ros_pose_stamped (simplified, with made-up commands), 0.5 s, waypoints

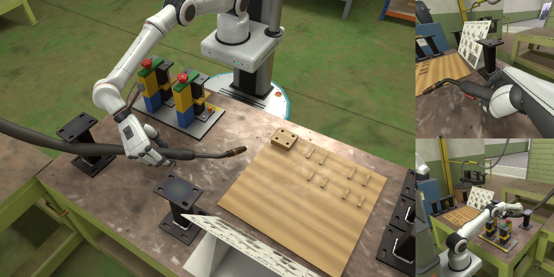R 773 172 74, -43 45 -78, 75 66 -4, 5, tips 22 64 173, 30 111 180, 7 71 168, -14 50 147, -26 47 130. Base. Camera 1265 733 981, -52 -40 -76, -56 82 -5
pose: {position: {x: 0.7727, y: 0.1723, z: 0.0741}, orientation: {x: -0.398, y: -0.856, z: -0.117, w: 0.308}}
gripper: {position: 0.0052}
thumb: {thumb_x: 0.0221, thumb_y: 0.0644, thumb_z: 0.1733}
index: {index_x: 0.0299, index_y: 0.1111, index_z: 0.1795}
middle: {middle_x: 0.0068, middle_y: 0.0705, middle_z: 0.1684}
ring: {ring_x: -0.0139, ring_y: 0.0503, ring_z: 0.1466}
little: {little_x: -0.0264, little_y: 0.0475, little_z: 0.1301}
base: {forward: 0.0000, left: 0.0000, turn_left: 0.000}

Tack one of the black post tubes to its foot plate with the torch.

pose: {position: {x: 0.7727, y: 0.1723, z: 0.0761}, orientation: {x: -0.398, y: -0.856, z: -0.120, w: 0.306}}
gripper: {position: 0.0000}
thumb: {thumb_x: 0.0187, thumb_y: 0.0737, thumb_z: 0.1702}
index: {index_x: 0.0299, index_y: 0.1104, index_z: 0.1796}
middle: {middle_x: 0.0071, middle_y: 0.0599, middle_z: 0.1608}
ring: {ring_x: -0.0133, ring_y: 0.0424, ring_z: 0.1393}
little: {little_x: -0.0230, little_y: 0.0470, little_z: 0.1285}
base: {forward: 0.0002, left: -0.0001, turn_left: 0.000}
